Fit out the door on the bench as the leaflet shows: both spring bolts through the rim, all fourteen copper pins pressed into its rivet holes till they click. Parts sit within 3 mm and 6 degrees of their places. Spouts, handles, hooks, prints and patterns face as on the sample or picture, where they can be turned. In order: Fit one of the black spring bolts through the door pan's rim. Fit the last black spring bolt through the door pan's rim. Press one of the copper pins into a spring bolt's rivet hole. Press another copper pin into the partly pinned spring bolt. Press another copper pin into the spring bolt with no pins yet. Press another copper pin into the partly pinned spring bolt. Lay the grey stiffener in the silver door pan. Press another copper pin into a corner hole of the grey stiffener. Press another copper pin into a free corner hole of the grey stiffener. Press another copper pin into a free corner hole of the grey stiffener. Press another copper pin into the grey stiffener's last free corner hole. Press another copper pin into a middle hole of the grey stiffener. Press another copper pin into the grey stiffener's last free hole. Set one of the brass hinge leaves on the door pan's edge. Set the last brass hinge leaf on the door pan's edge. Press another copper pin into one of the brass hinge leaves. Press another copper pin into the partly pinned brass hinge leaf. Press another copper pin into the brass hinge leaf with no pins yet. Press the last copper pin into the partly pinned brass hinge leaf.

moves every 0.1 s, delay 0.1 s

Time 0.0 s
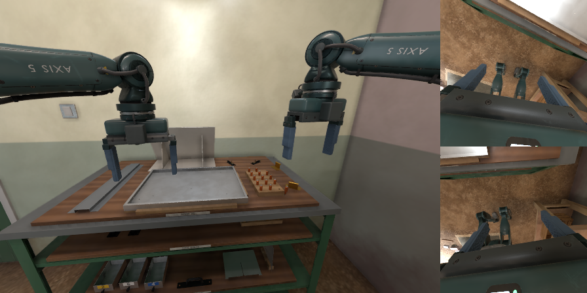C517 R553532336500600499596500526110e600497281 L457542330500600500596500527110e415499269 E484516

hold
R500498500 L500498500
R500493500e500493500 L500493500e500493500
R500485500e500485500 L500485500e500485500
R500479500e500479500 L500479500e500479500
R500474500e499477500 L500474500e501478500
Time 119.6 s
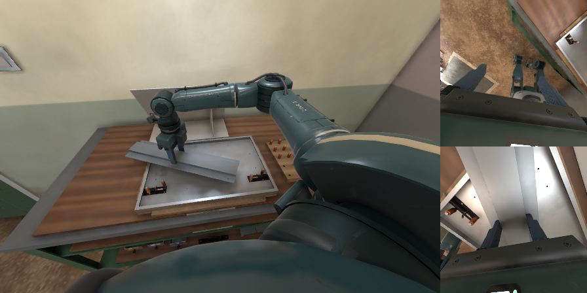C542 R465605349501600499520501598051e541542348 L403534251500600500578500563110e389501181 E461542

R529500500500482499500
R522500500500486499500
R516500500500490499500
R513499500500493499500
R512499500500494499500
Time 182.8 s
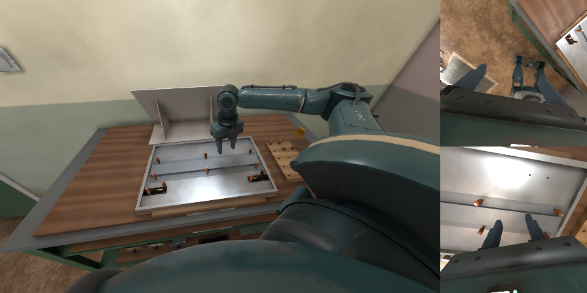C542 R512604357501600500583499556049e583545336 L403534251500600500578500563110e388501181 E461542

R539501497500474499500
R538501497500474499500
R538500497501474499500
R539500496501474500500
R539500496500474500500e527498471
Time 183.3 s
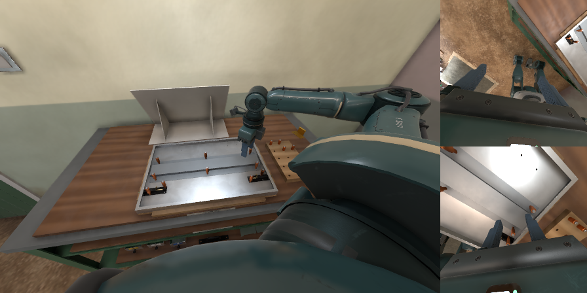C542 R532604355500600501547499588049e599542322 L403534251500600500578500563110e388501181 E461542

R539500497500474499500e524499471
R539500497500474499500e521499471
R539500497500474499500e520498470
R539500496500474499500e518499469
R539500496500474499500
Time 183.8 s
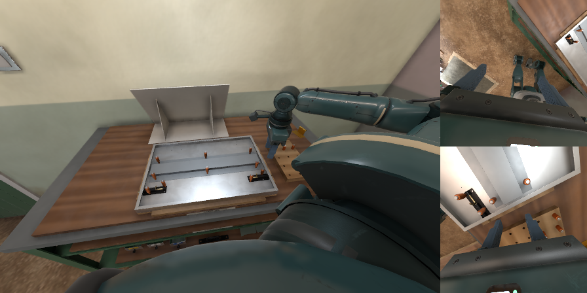C542 R555603353500600500497500600049e611541305 L403534251500600500578500563110e388501181 E461542

R539500497500474499500
R539500497500474499500
R538500497500474500500
R538500496500474500500
R539500496500474499500e506499476
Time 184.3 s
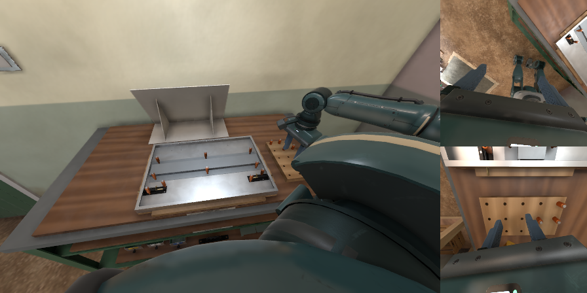C542 R573603351499600500455500590049e616539290 L403534251500600500578500563110e388501181 E461542

R539500496500474499500e505500477
R539500496500473499500e504500479
R538500496499474499500e503500483
R537500496499475499500
R533501497500479499500
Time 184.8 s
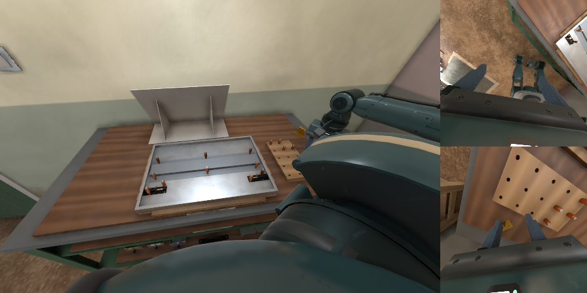C542 R594604349499600498419500559049e618539279 L403534251500600500578500563110e388501181 E461542

R529502498500485499500
R524505498500490499500
R518508498
R512508499
hold
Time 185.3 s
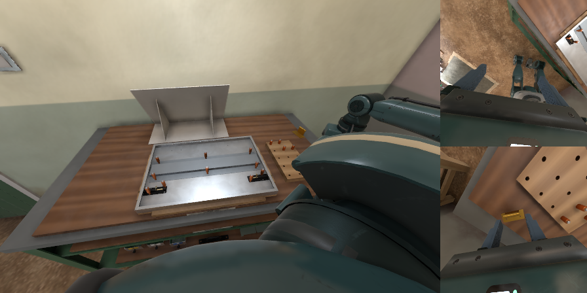C542 R605606348500600498411501546049e619539276 L403534251500600500578500563110e388501181 E461542

R501501500
hold
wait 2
R500506500
R500512500
R500515500
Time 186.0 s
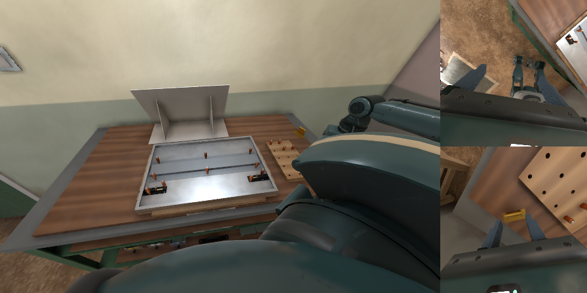C542 R606608348500600498411501546049e619539276 L403534251500600500578500563110e388501181 E461542

R499514500
R499512500e500505502
R500509500
R500505500
R500502500
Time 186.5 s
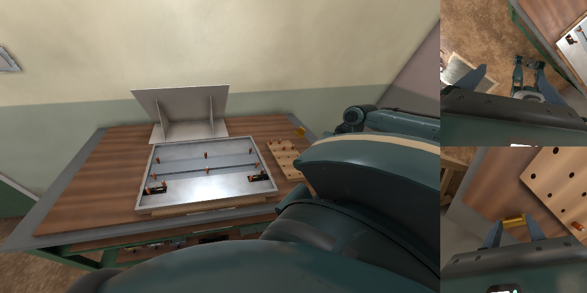C542 R606614348500600498411501546049e619540277 L403534251500600500578500563110e388501181 E461542

hold
hold
hold
R500500500500499500460
R500500500500500500460
R500500500500500500460
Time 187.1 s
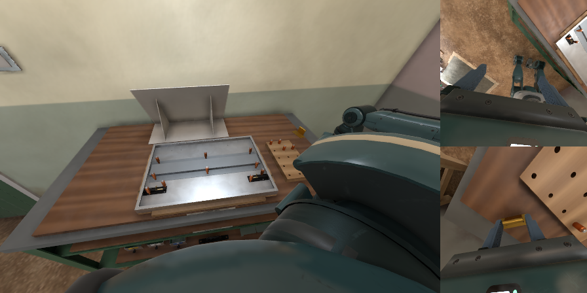C542 R605615348500600498411501545040e619540277 L403534251500600500578500563110e388501181 E461542

R500500500500500500490
R500500500500500500490
R500500500500500500490
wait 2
R500495500
R500487500
R500477499
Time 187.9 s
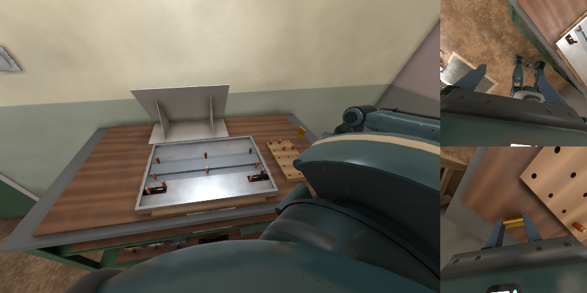C542 R605613348500600498411501545040e619540277 L403534251500600500578500563110e388501181 E461542

R500468499
R494469501e500498498
R485480503500501500500
R477490505500504500500
R474496505500508500500
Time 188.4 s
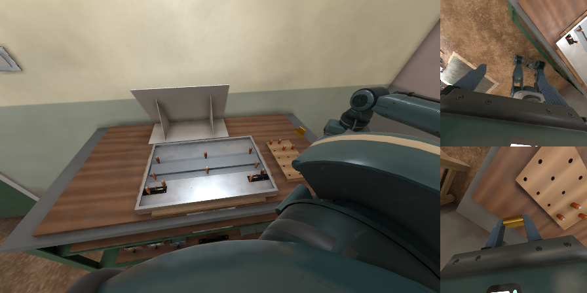C542 R600600349500600499412501548040e619538277 L403534251500600500578500563110e388501181 E461542

R470499506500512501500
R466500507500516501500
R463500508500518501500
R462500508500518501500
R461500508500519501500
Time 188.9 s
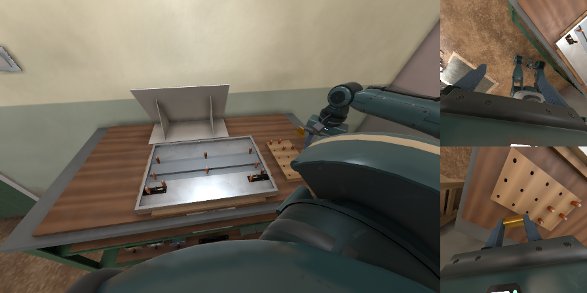C542 R584600352500600499427501568040e617538287 L403534251500600500578500563110e388501181 E461542

R461500507501519501500e494506524
R461500507501519501500
R462499508500519501500
R462500508500520501500
R461500508500520500500
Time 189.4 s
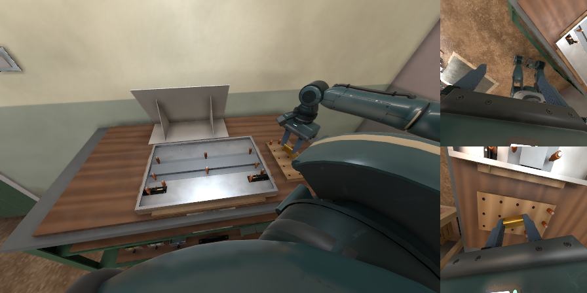C542 R564600356499600499454500589040e612540301 L403534251500600500578500563110e388501181 E461542

R461500507500519500500
R462500507500519501500
R462500507500519501500
R462499508500519501500
R462499508500519500500
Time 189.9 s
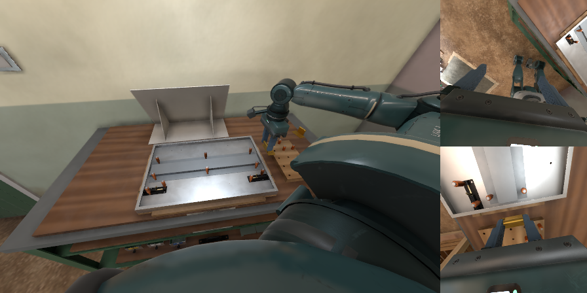C542 R541600361500600500492500600040e603541318 L403534251500600500578500563110e388501181 E461542

R462500508500519500500
R462500507500519501500
R462500507500520501500
R462500507500520500500
R462500507500519500500
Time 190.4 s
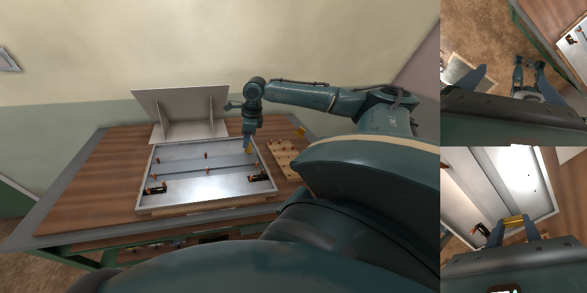C542 R523600364500600500524500597040e588544332 L403534251500600500578500563110e388501181 E461542

R461500507500519501500
R462499507500519501500e466500520
R462499507500519500500
R462499508500519500500
R462500507500519501500
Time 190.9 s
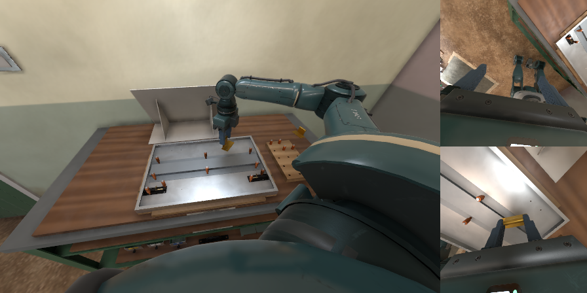C542 R502600368501600500556499583040e570544343 L403534251500600500578500563110e388501181 E461542

R462500507500519501500
R462500507500519500500
R462500507500518500500
R462500507500518500500
R462499507500519501500
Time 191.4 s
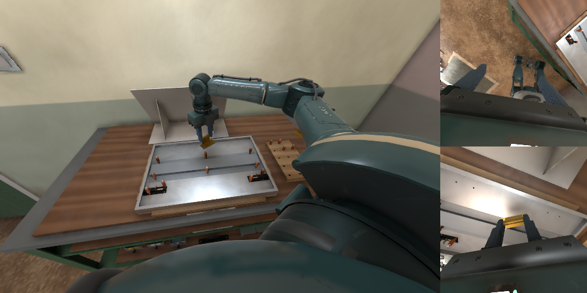C542 R482600373502600500581499559040e550546347 L403534251500600500578500563110e388501181 E461542

R462499507500519501500e461496502
R463500508500519500500
R462500508500519500500
R462500507500519500500
R465500506500515500500
